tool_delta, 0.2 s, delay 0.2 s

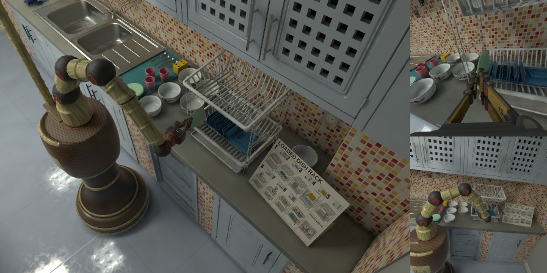R -83 1226 1052, 39 33 86, 89 10 -44, 4. Base. Camera 1424, 0 79 61, 100 0 0

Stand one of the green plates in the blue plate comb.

R504506516499500500496 B500500500
